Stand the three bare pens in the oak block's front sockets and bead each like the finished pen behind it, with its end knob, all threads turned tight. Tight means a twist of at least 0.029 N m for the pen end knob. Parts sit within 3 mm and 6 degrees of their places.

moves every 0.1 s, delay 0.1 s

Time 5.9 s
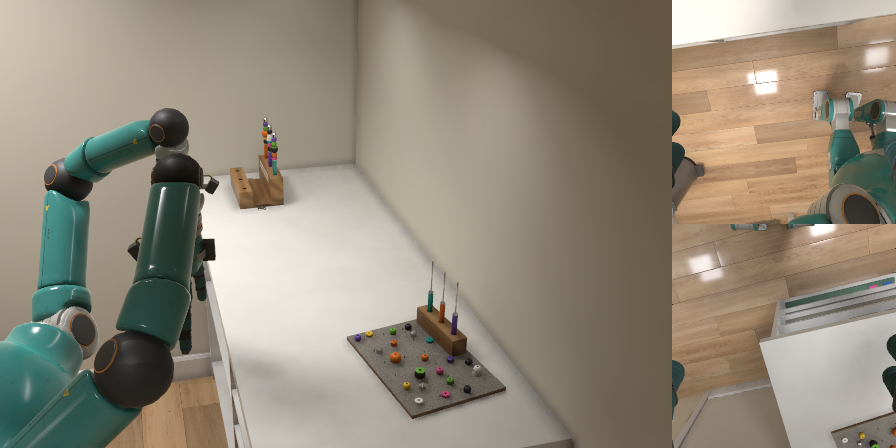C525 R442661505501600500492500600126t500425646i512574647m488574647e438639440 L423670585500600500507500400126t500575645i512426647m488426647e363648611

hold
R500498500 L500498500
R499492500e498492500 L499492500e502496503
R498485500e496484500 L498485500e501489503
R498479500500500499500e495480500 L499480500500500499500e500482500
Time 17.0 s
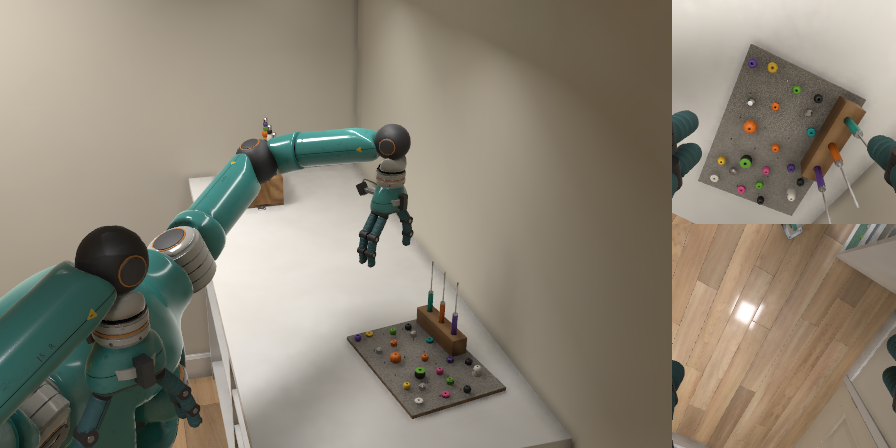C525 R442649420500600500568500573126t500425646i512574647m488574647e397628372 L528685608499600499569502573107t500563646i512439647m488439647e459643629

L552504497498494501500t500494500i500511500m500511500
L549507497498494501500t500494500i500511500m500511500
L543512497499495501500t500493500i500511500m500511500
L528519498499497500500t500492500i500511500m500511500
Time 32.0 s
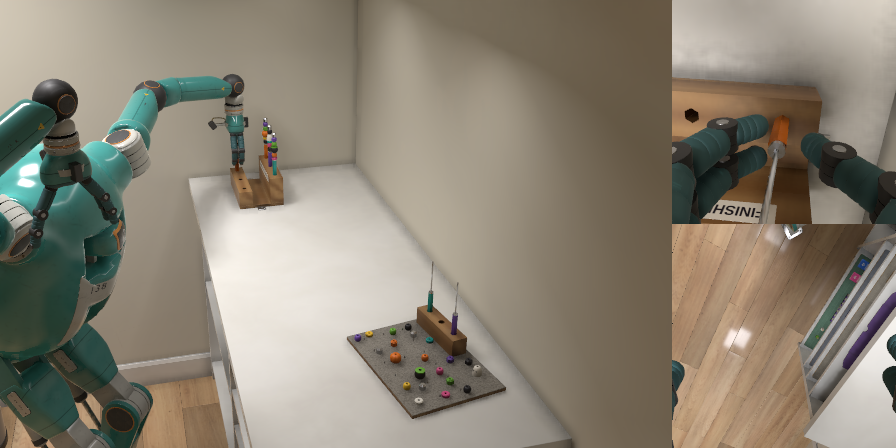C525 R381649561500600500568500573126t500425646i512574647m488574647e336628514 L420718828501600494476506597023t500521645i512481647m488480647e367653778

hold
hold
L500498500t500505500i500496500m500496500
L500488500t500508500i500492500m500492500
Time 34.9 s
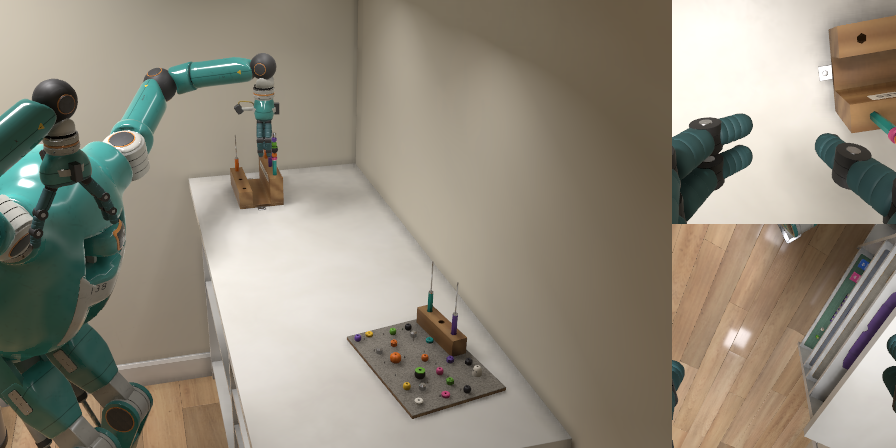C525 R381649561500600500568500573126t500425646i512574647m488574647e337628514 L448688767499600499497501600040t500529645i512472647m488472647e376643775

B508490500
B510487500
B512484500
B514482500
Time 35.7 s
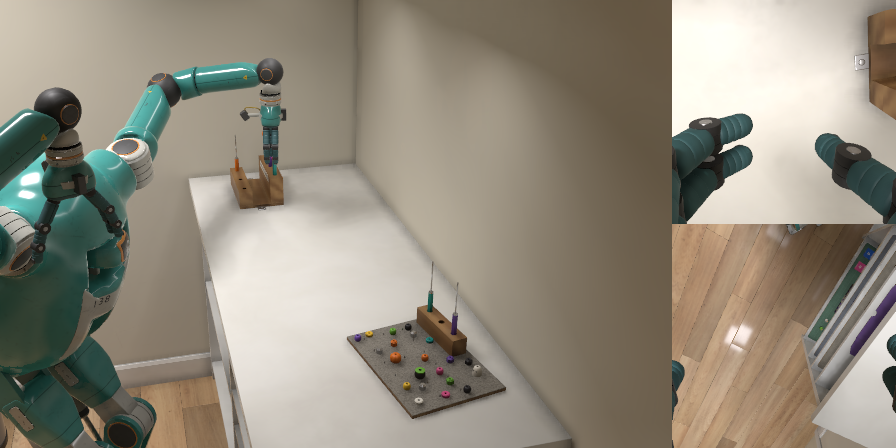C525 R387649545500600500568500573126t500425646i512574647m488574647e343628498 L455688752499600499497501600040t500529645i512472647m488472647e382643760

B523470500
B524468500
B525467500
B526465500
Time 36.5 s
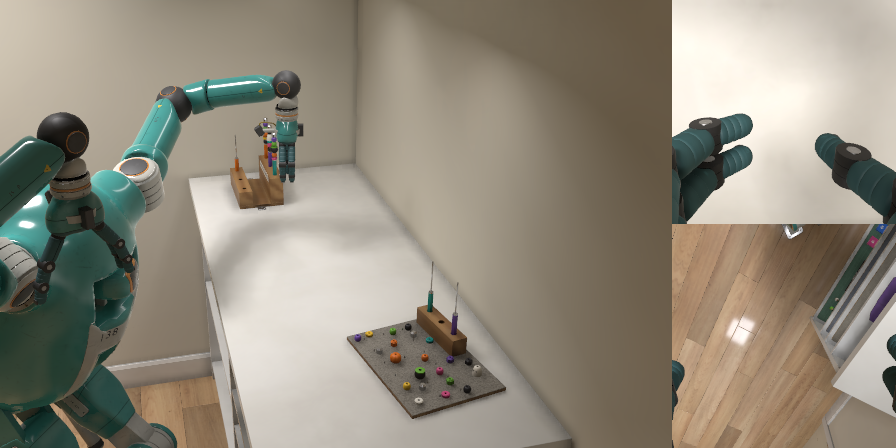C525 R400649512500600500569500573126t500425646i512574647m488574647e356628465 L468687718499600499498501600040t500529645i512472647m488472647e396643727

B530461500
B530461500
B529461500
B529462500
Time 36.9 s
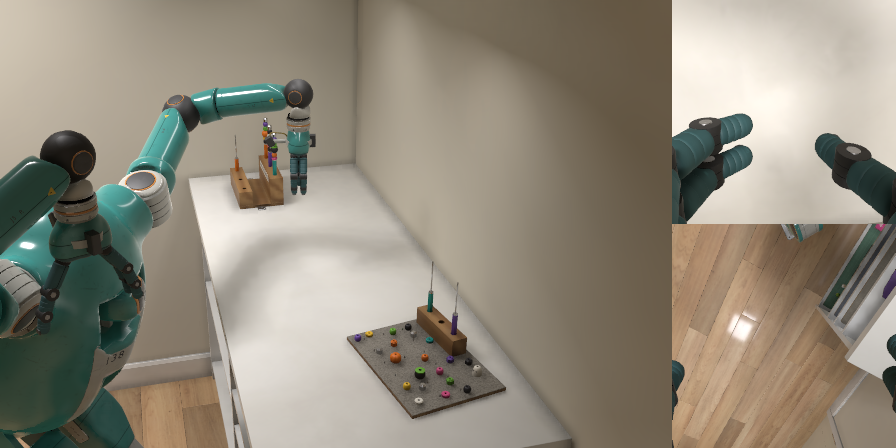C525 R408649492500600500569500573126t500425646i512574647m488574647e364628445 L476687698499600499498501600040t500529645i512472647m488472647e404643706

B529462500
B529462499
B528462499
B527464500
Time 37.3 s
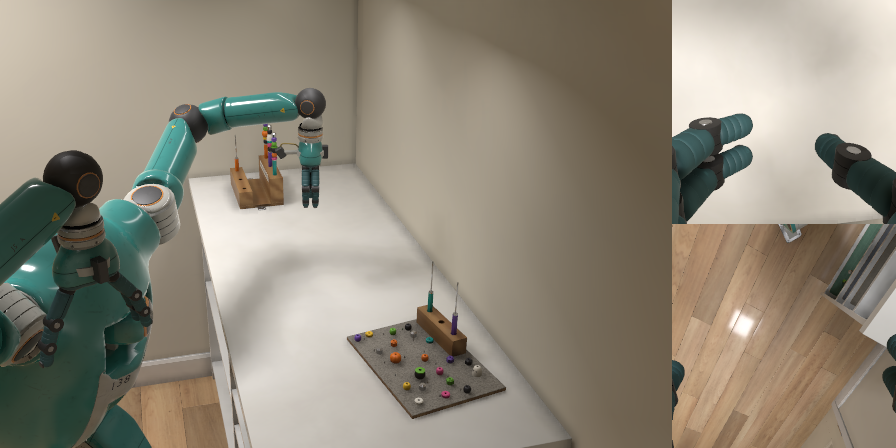C525 R416649472500600500569500573126t500425646i512574647m488574647e372628425 L484688678499600499498501600040t500529645i512472647m488472647e412643687

B526466500
B525467500
B524469500
B522471500
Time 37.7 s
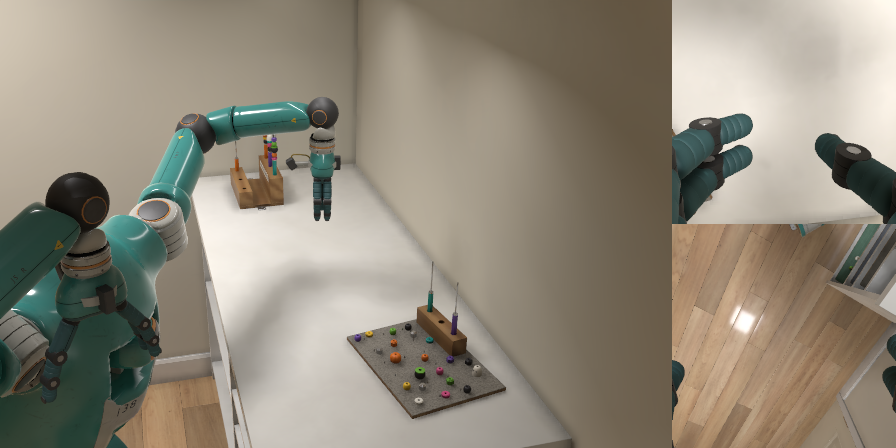C525 R423649454500600500569500573126t500425646i512574647m488574647e378628407 L492688660499600499498501600040t500529645i512472647m488472647e419643669

B521472500
B519475500
B517477499
B516479499
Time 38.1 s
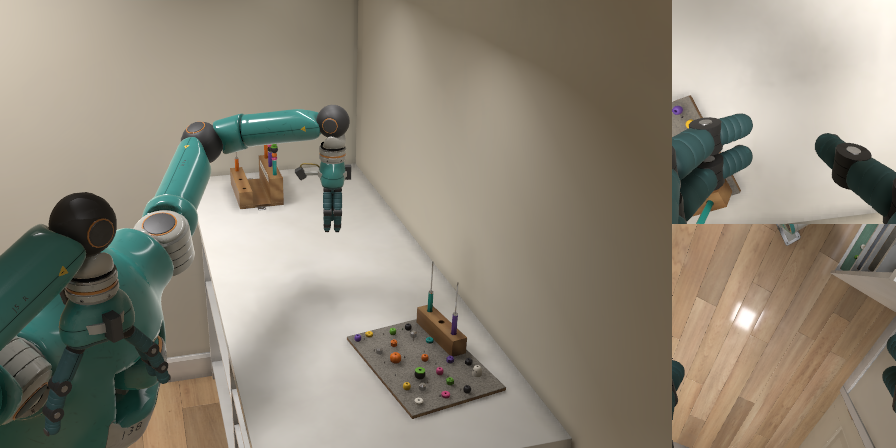C525 R429649439500600500569500573126t500425646i512574647m488574647e384628393 L497687646499600499498501600040t500529645i512472647m488472647e425643654

B514482500
B511485500
B509488500
B507491500
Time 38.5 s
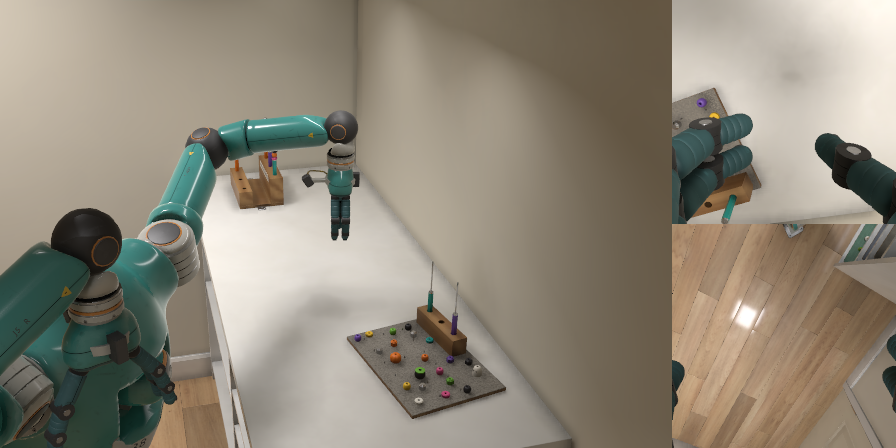C525 R433649430500600500569500572126t500425646i512574647m488574647e388628383 L501687636499600499498501600040t500529645i512472647m488472647e429643645

B505493500
B503496500
hold
hold
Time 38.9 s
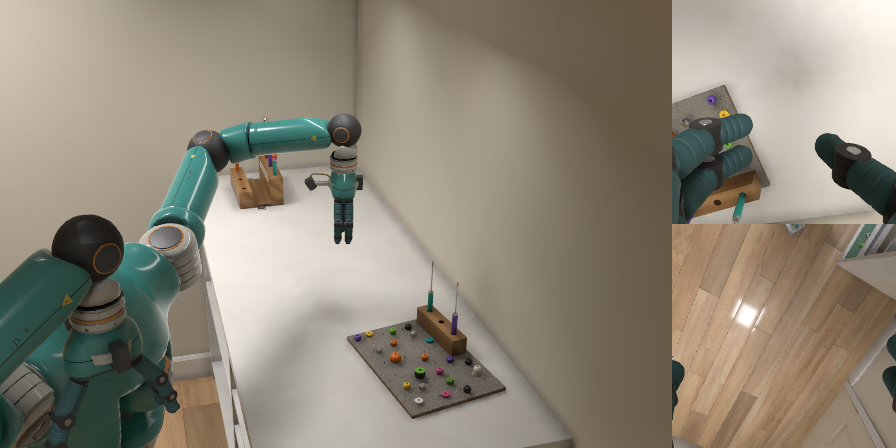C525 R434649426500600500569500572126t500425646i512574647m488574647e389628380 L503687632499600499498501600040t500529645i512472647m488472647e430643641

L509500495500503500500
L520500487499506500500
L531500479499510500500
L538500475499512500500
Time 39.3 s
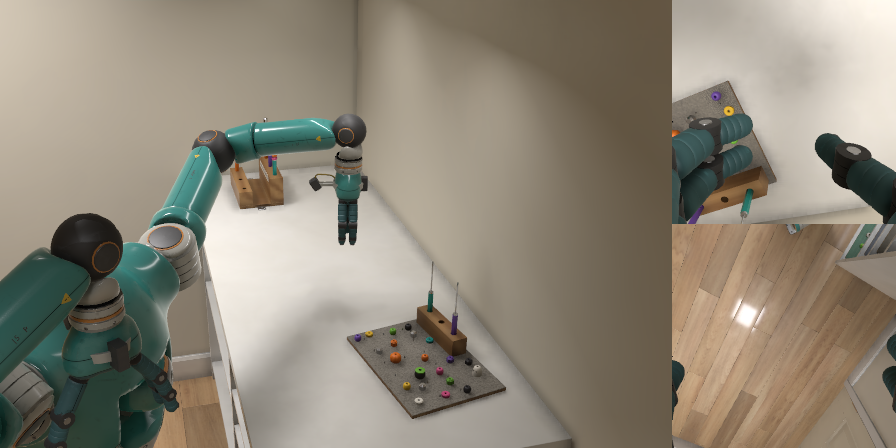C525 R434649427500600500569500572126t500425646i512574647m488574647e389628380 L507687630499600498502502600040t500529645i512472647m488472647e435643641

L542501473499513501500
L544501472499514501500
L545500471499515500500
L545500470499515499500
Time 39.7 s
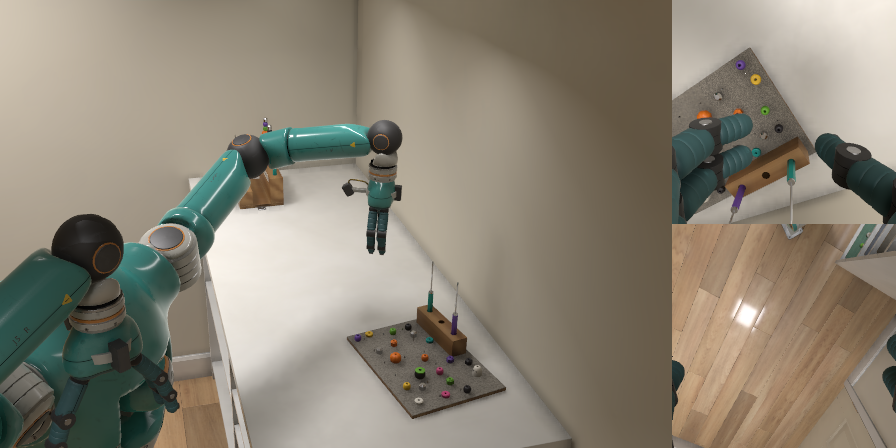C525 R434649426500600500569500572126t500425646i512574647m488574647e389628380 L525687619497600497522503597040t500529645i512472647m488472647e454644635

L545500470498514499500e546503470
L545500471498514500500e543503465
L544500471499514500500e543503459
L543503471499514499500e542504455
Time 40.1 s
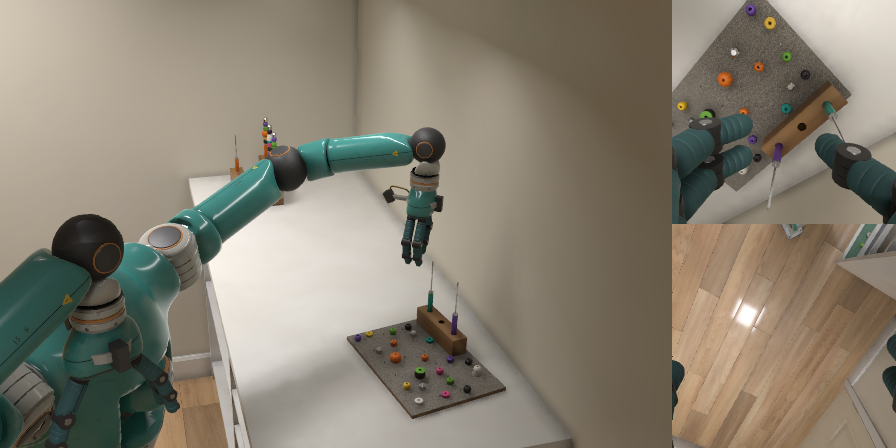C525 R434649426500600500569500572126t500425646i512574647m488574647e389628380 L545687606496600495543506590040t500529645i512472647m488472647e475646622

L536512476499512499500e532506460
L528522482499509499500
L515530491
L505534498500501499500
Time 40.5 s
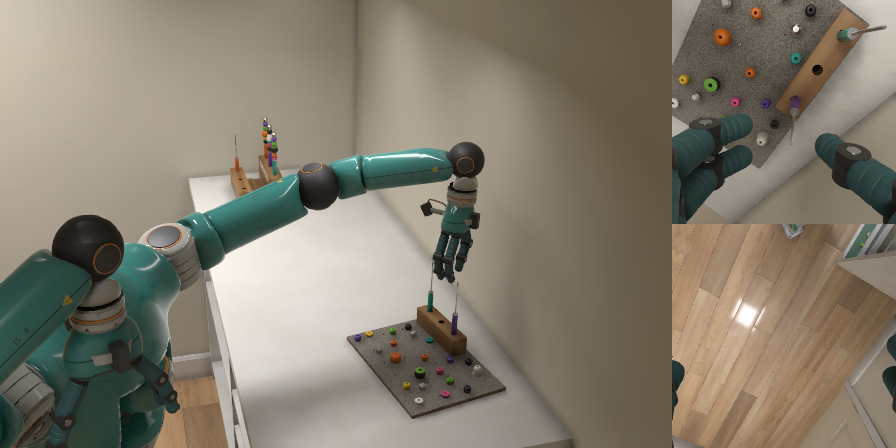C525 R434649426500600500569500572126t500425646i512574647m488574647e389628380 L561692595496600495559507581040t500529645i512472647m488472647e490649604

L501534501
L500532501
L500527501
L500521500
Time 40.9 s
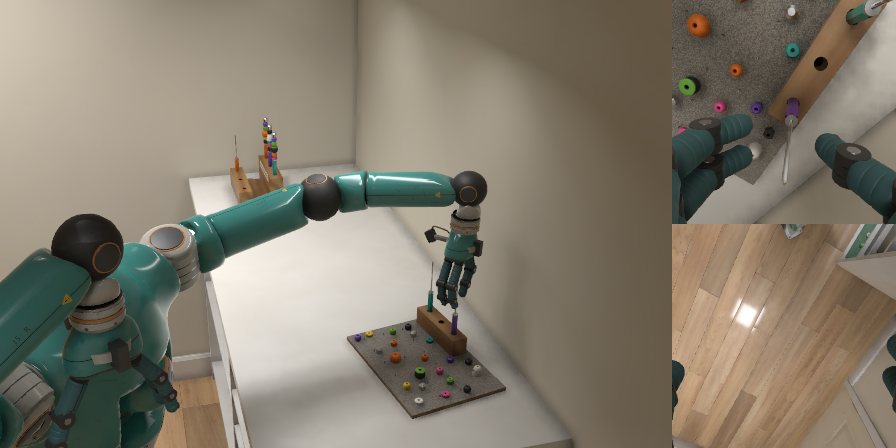C525 R434649426500600500569500572126t500425646i512574647m488574647e389628380 L562707595496600494560507580040t500529645i512472647m488472647e490655606

L500511500
hold
L500500500
hold
L500501500t500496500i500504500m500504500
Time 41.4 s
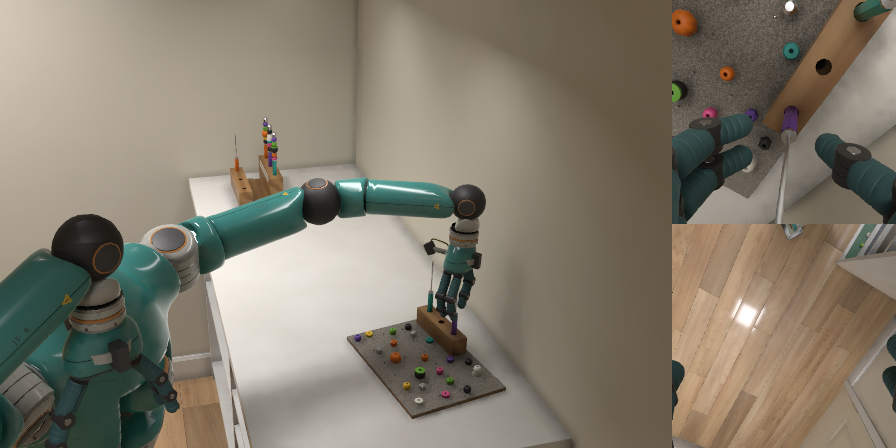C525 R434649426500600500569500572126t500425646i512574647m488574647e389628380 L562712595496600494560507580040t500529645i512472647m488472647e490657607

L501505502501501500500i500505500m500505500
L503509504t500492500i500509500m500509500
L503511503500501500500t500499500i500501500m500501500
L502509501t500495499i500504499m500504499
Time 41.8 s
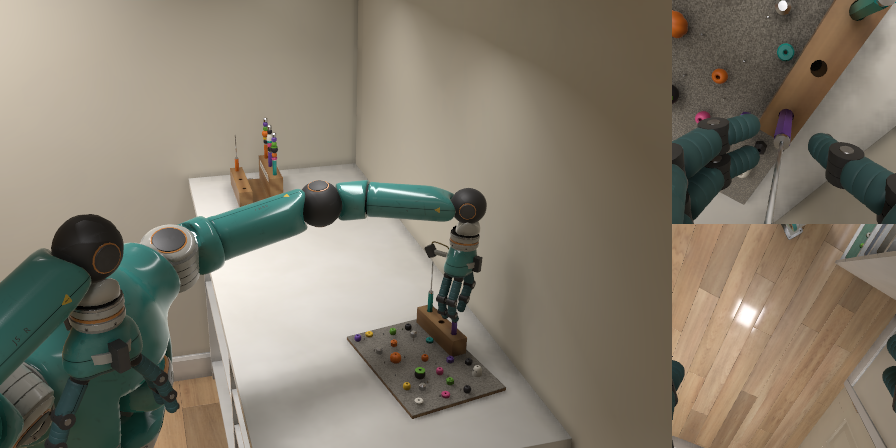C525 R434649426500600500569500572126t500425646i512574647m488574647e389628380 L563715596496600495560506579028t500523645i512478647m488478647e490658607

L500505501t500496500i500505500m500505500
Li500505500m500505500
L500500500t500497500i500504500m500504500
Li500501500
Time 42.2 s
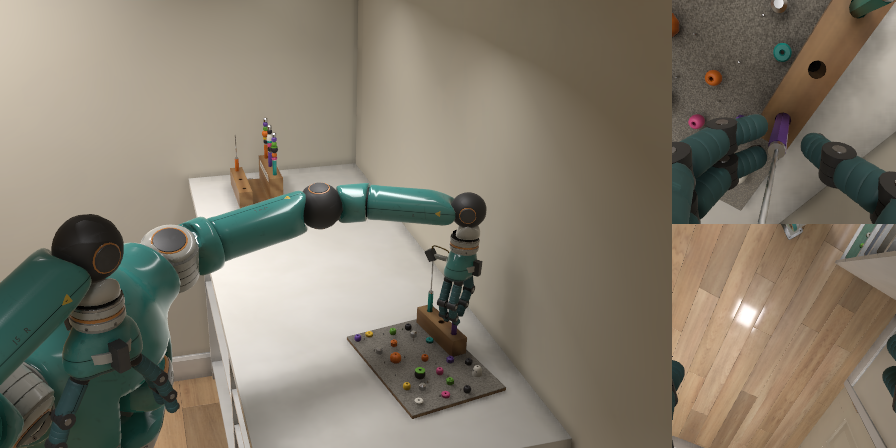C525 R434649426500600500569500572126t500425646i512574647m488574647e389628380 L563717596496600495561506579020t500519645i512482647m488482647e491659607

Lt500495499i500504499m500504499
Lt500496500i500505500m500505500
hold
Lt500497501i500504501m500504501
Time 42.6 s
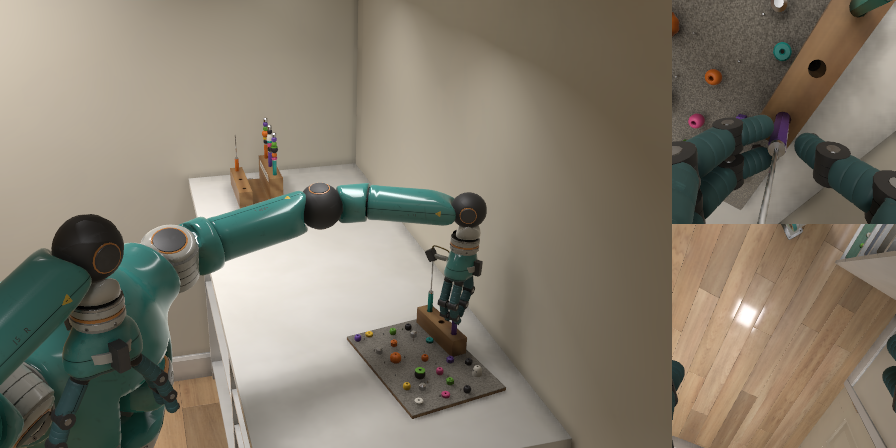C525 R434649426500600500569500572126t500425646i512574647m488574647e389628380 L563717596496600495561506579012t500515645i512486646m488486646e491659607

Lt500497500i500504500m500504500
Lt500496500i500505500m500505500
Lt500496500i500505500m500505500
Lt500496500i500505500m500505500
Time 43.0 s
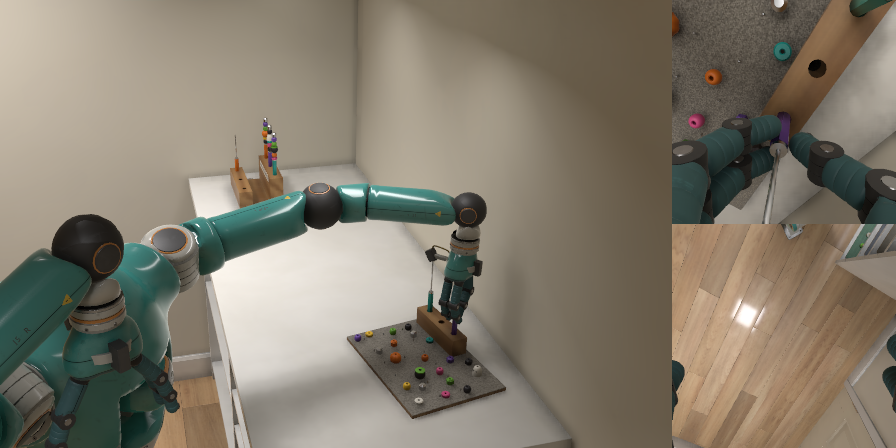C525 R434649426500600500569500572126t500425646i512574647m488574647e389628380 L563717596496600495561506579004t500512645i512491647m488491647e491659607

Lt500501500i500501500m500501500
Lt500497498i500502498m500502498
Lt500494497i500504497m500504497
Lt500492496i500506497m500505497
Lt500493497i500505498
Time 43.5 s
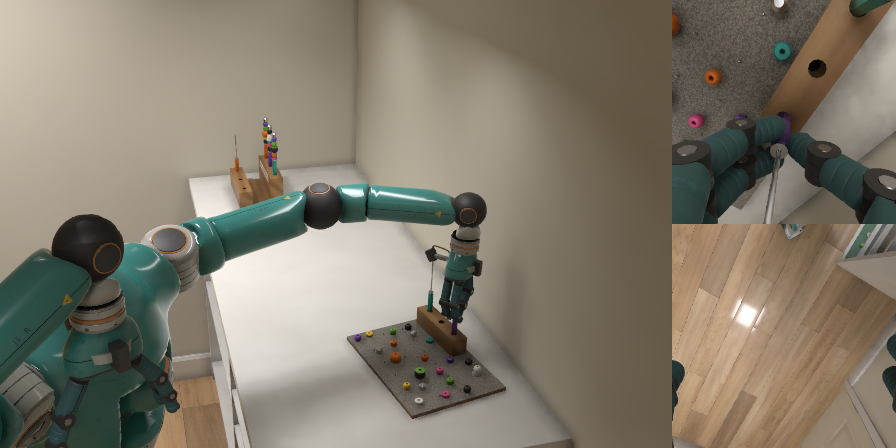C525 R434649426500600500569500572126t500425646i512574647m488574647e389628380 L563717596496600495561506579000t500510645i512493646m488493646e491659607

hold
Li500505498m500505498
hold
L500498500
L500490500
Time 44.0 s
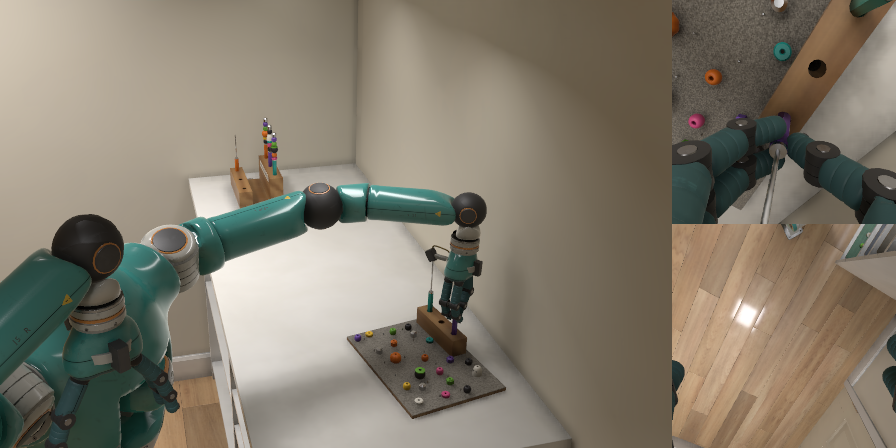C525 R434649426500600500569500572126t500425646i512574647m488574647e389628380 L563717596496600495561506579000t500509644i512493646m488493646e491659607

L500481500
L500475500
L499471500
L497466502
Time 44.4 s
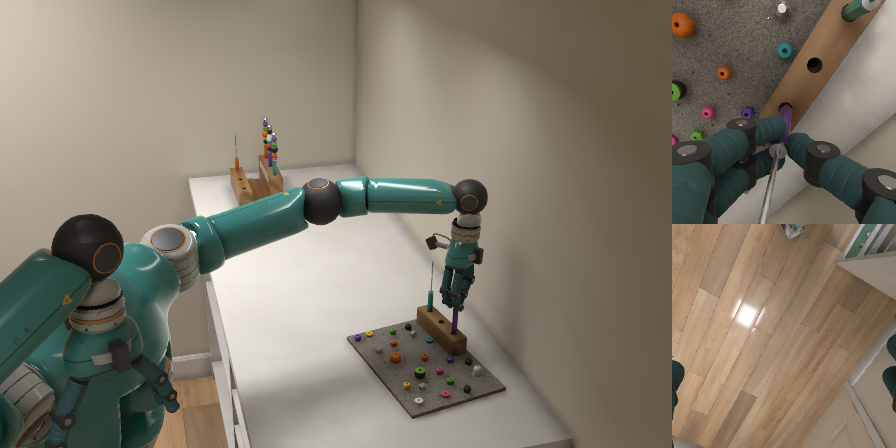C525 R434649426500600500569500572126t500425646i512574647m488574647e389628380 L563708596496600495561506579000t500509644i512493646m488493646e491656606

L494462506
L487462515500498501500
L478466524500496501500
L470477532500494500500
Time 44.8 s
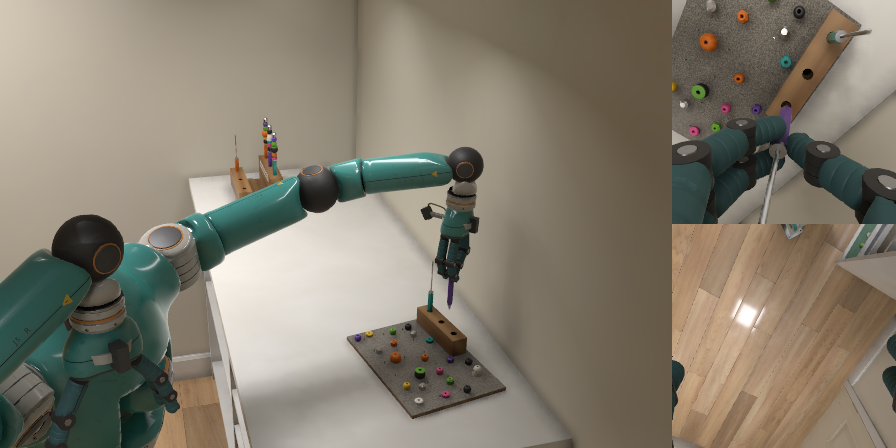C525 R434649426500600500569500572126t500425646i512574647m488574647e389628380 L559692601496600495559506581000t500509644i512493646m488493646e489650607

L466489537500494500500
L464499539500494500500
L464504538500494500500
L464507538500494500500
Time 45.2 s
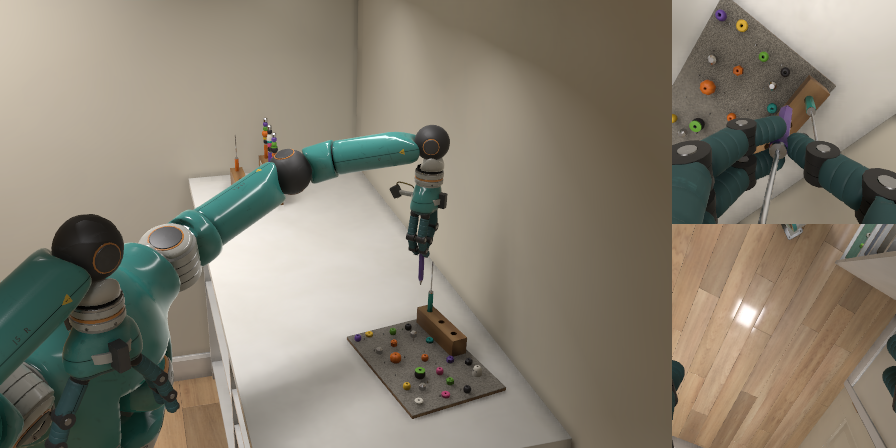C525 R434649426500600500569500572126t500425646i512574647m488574647e389628380 L544689617497600495551506586000t500509644i512493646m488493646e475647622

L464509539500495500500
L464509539500495500500
L465509538500494500500
L467508536501495501500
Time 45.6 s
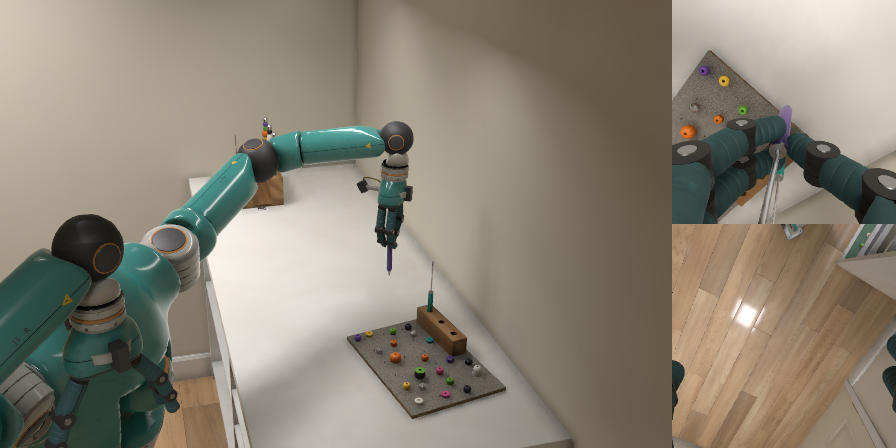C525 R434649426500600500569500572126t500425646i512574647m488574647e389628380 L528692633498600495544506590000t500509644i512493646m488493646e457645634

L471507532501496501500
L478505523500497500500
L485504516500497500500e485501505
L493502508
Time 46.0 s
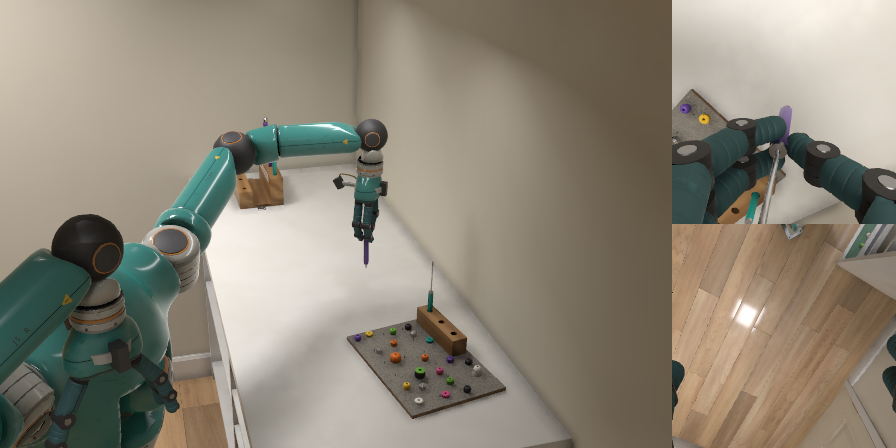C525 R434649426500600500569500572126t500425646i512574647m488574647e389628380 L516695646498600495538506592000t500509644i512493646m488493646e444643638

hold
L500500500
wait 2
B499501500
B497504500
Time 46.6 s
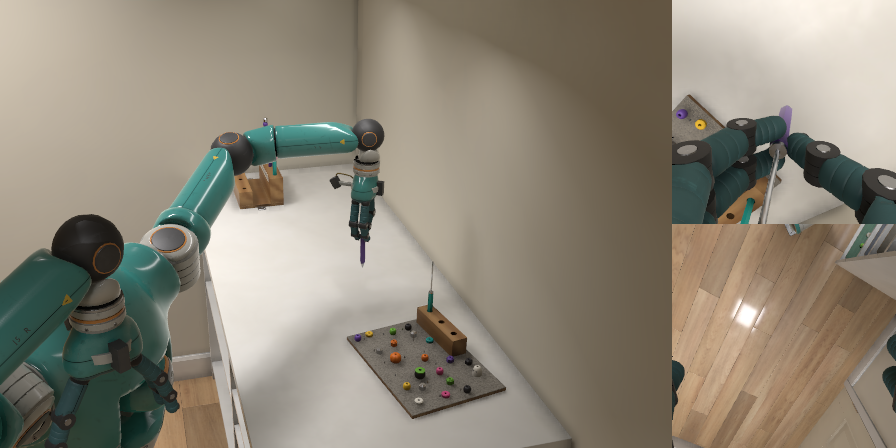C525 R434649426500600500569500572126t500425646i512574647m488574647e389628380 L515696647497600495538506592000t500509644i512493646m488493646e443643639

B494508500
B491512500
B489516500
B487518500
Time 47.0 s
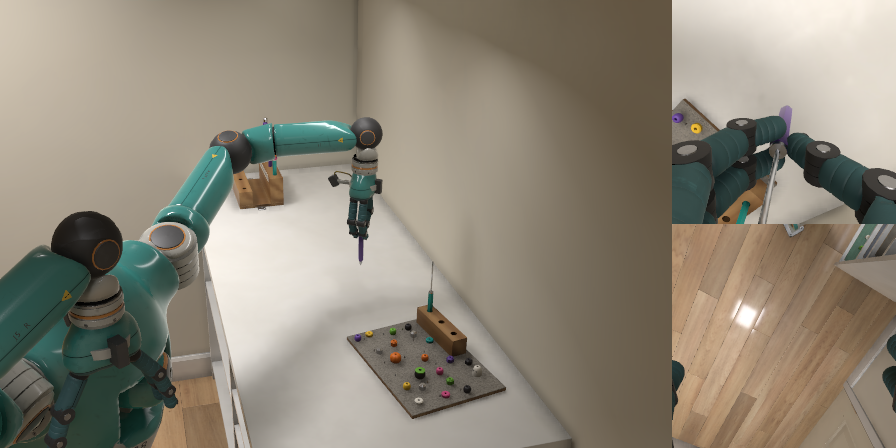C525 R433649430500600500569500572126t500425646i512574647m488574647e388628383 L514696650497600495538506592000t500509644i512493646m488493646e441643643

B485521500
B483524499
B481526499
B479528500
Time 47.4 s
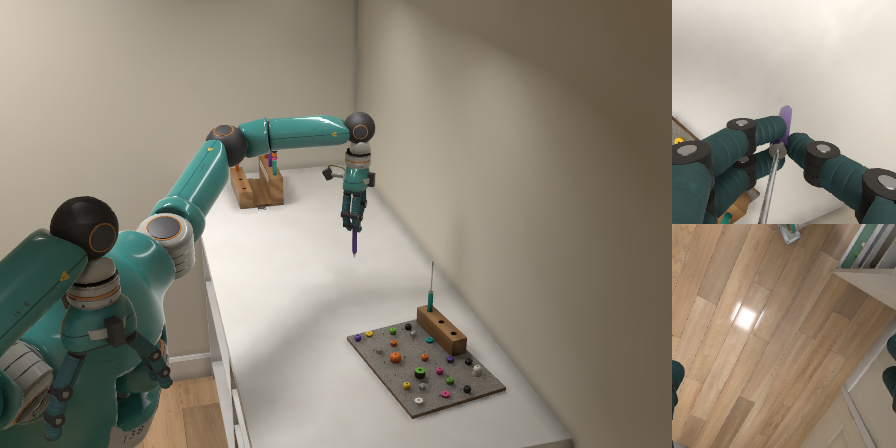C525 R429649440500600500569500572126t500425646i512574647m488574647e384628394 L510696660497600495538506592000t500509644i512493646m488493646e438643653

B477531500
B475533500
B475535499
B474536499
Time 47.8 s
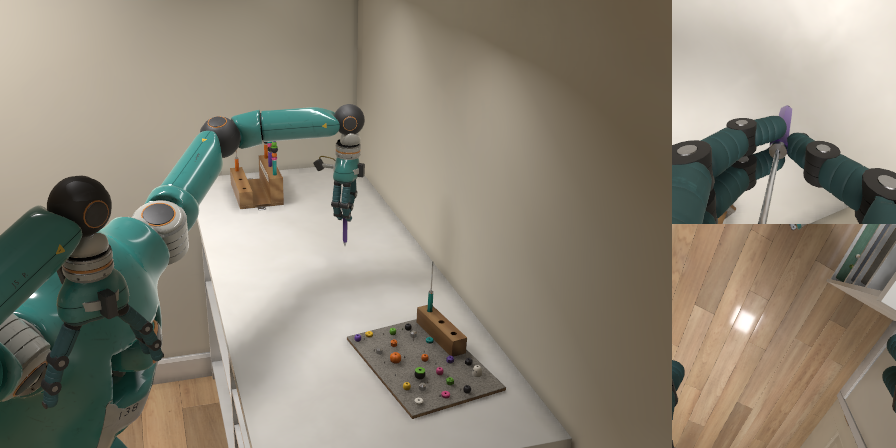C525 R423649456500600500569500572126t500425646i512574647m488574647e378628409 L504696676497600495538506592000t500509644i512493646m488493646e432643668

B473537500
B472538500
B472538499
B472538499
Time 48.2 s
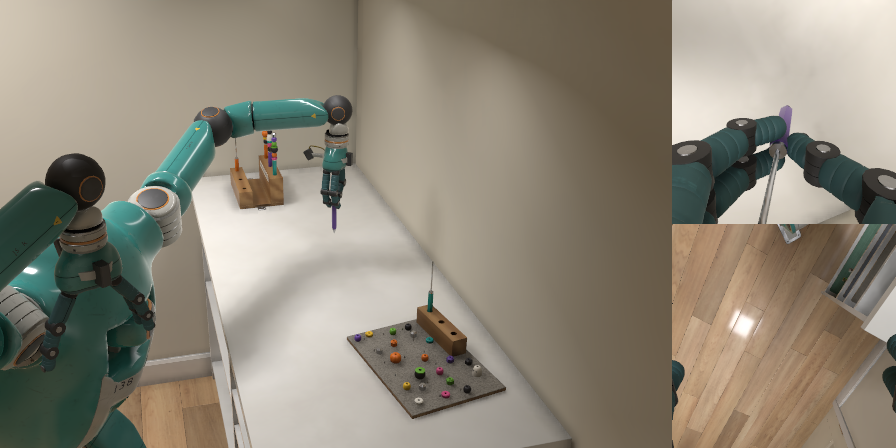C525 R416649475500600500569500572126t500425646i512574647m488574647e371628428 L497696695497600495538506592000t500509644i512493646m488493646e425643687

B472539500
B472538500
B472538500
B473537499
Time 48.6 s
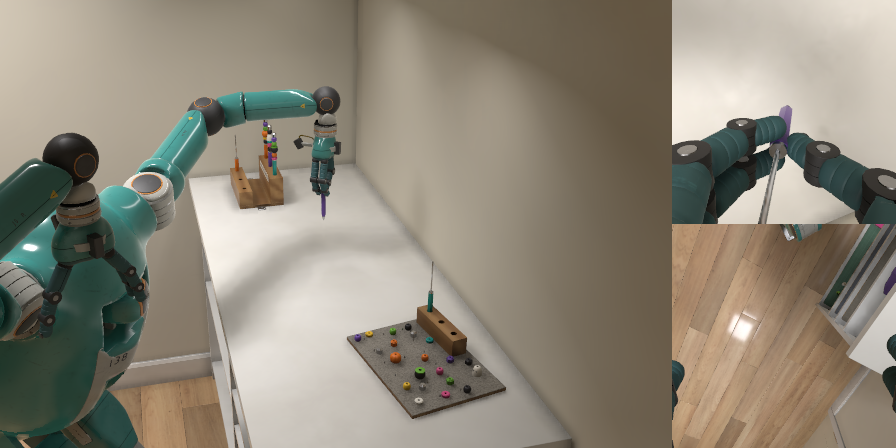C525 R408649494500600500569500572126t500425646i512574647m488574647e363628448 L490696714497600495538506592000t500509644i512493646m488493646e418643707

B474536499
B475534500
B476532500
B478530500
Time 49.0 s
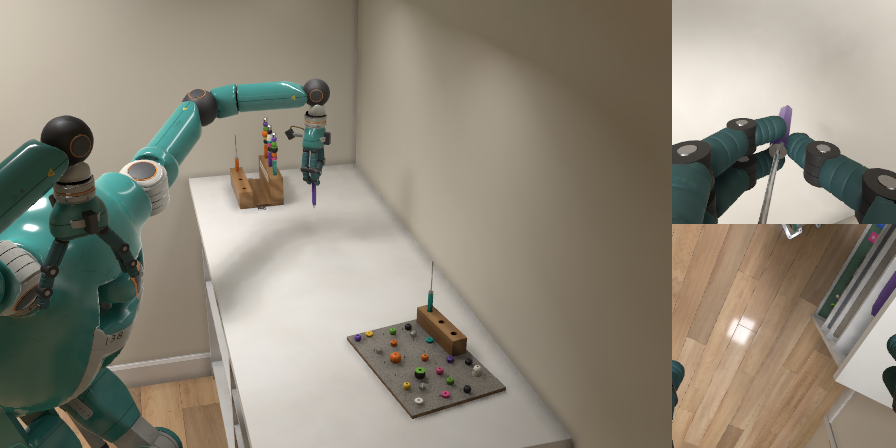C525 R401649513500600500569500572126t500425646i512574647m488574647e356628466 L483696733497600495538506592000t500509644i512493646m488493646e411643725

B480528499
B482525499
B484522500
B485520500
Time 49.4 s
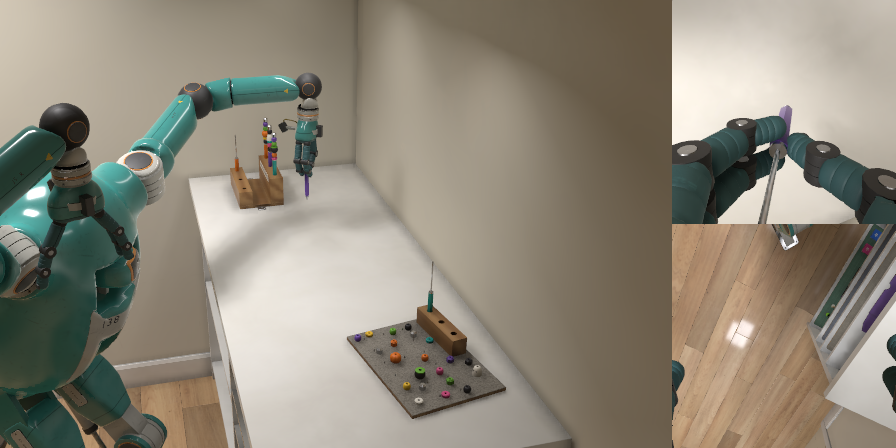C525 R396649527500600500569500572126t500425646i512574647m488574647e351628481 L478696747497600495538506592000t500509644i512493646m488493646e406643740

B487517500
B490514500
B493510500
B495507500
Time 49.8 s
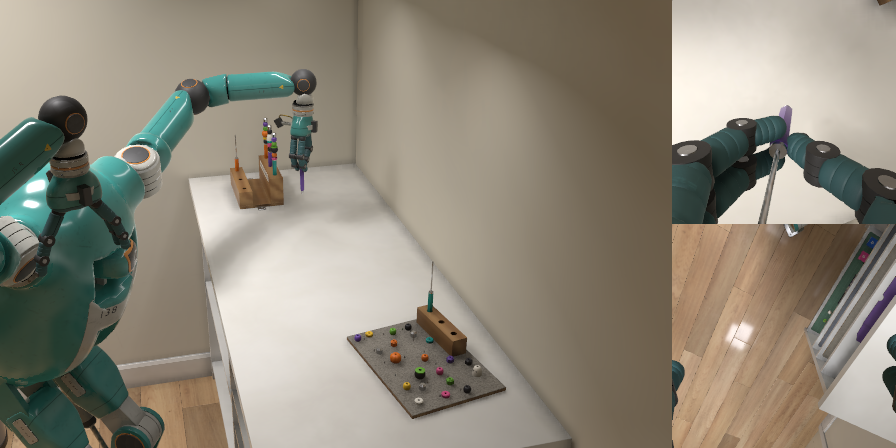C525 R392649536500600500569500572126t500425646i512574647m488574647e347628490 L475696756497600495538506592000t500509644i512493646m488493646e403643749

B497504500
hold
hold
hold
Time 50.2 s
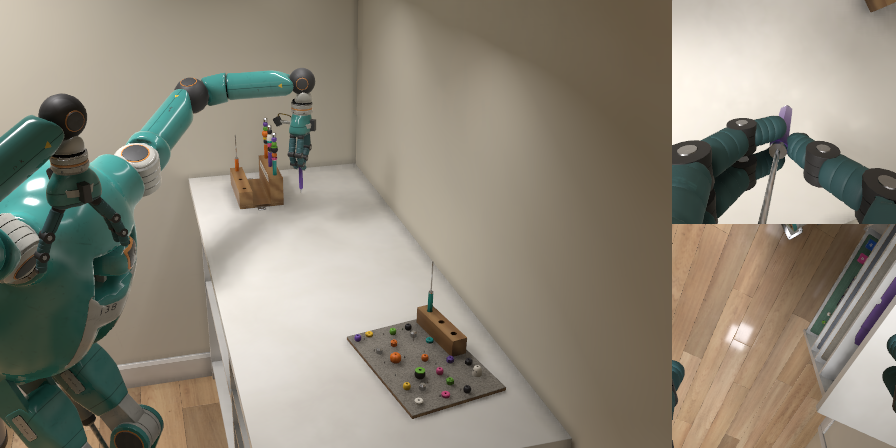C525 R391649539500600500569500572126t500425646i512574647m488574647e346628492 L474696758497600495538506592000t500509644i512493646m488493646e402643751

L490500502500498500500
L479500505500495500500
L468499508500491500500
L461500510500489500500
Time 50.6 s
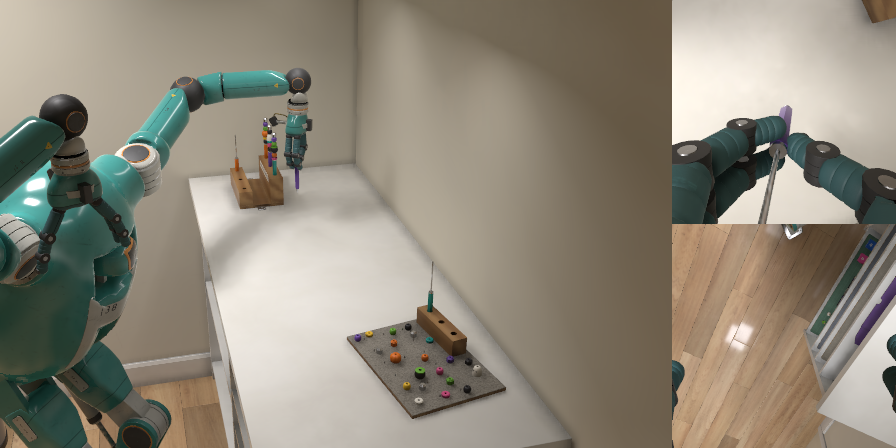C525 R392649538500600500569500572126t500425646i512574647m488574647e346628492 L470696759497600495535506593000t500509644i512493646m488493646e397643752

L456501515500488500500e456497504
L455502521500487500500e458500502
L460504528500486500500
L465506534499486500500
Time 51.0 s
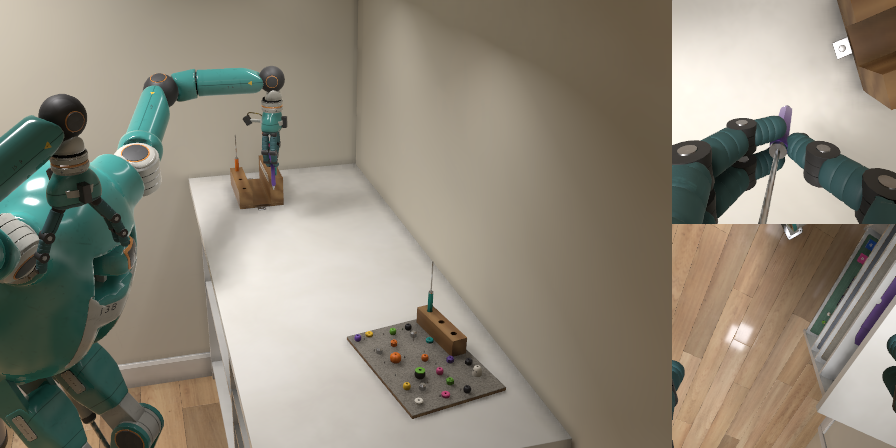C525 R392649538500600500569500572126t500425646i512574647m488574647e346628492 L451696765499600495517505598000t500509644i512493646m488493646e379641753

L471506540499487500500
L475508544500487500500e492503500
L477509545500487500500e498505502
L479508544500488500500e502505502
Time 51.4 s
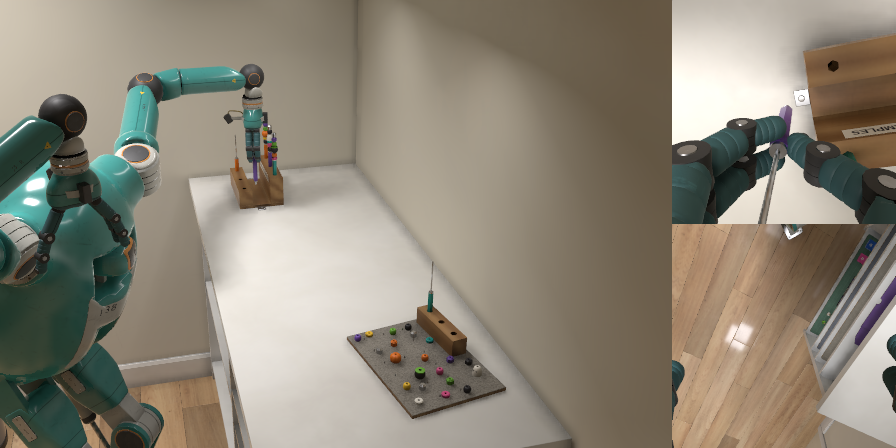C525 R392649538500600500569500572126t500425646i512574647m488574647e346628492 L438699782500600494497506600000t500509644i512493646m488493646e371641752

L481507540500489500500e505505502
L483507534500490500500
L487505526501493500500
L491503518501495501500
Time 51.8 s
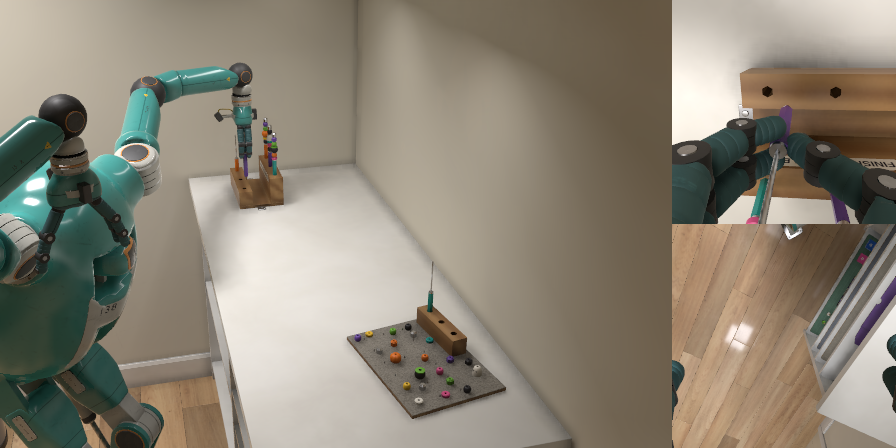C525 R392649538500600500569500572126t500425646i512574647m488574647e346628492 L429703799502600493480507598000t500509644i512493646m488493646e373643753

L496501508
L499500502
hold
hold
L497503506500500499500
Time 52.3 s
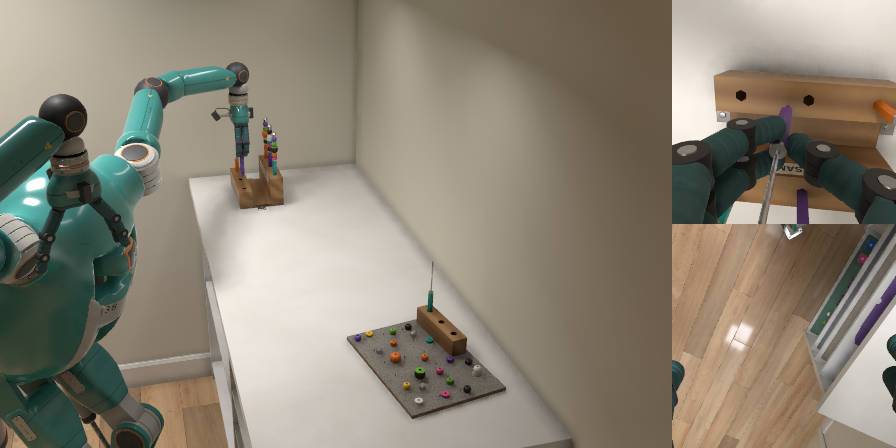C525 R392649538500600500569500572126t500425646i512574647m488574647e346628492 L427703804501600494476506597000t500509644i512493646m488493646e375644754

L495506513499500499500
L495509513
L496510510499501500500
L497511506
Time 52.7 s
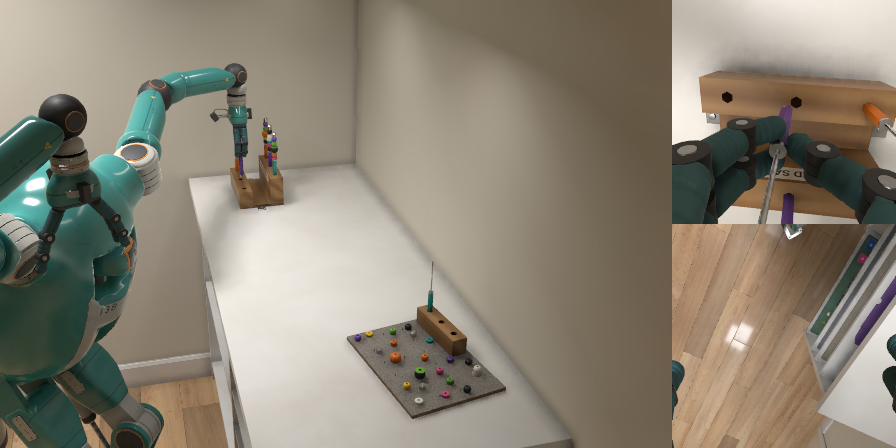C525 R392649538500600500569500572126t500425646i512574647m488574647e346628492 L425706808502600493476508597000t500509644i512493646m488493646e377646754

L499512502
L500513500
L500514500
L500515501
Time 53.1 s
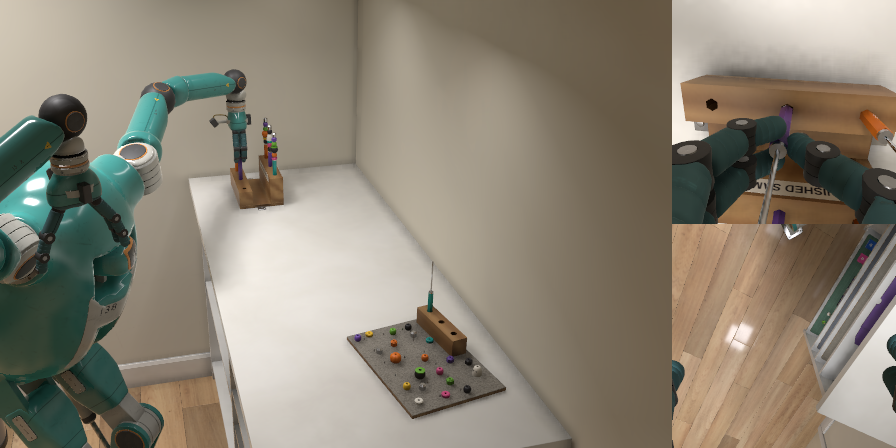C525 R392649538500600500569500572126t500425646i512574647m488574647e346628492 L424711810502600492476508597000t500509644i512493646m488493646e378648755

L501516500
L501513500
L500509500e498506501
L500505500
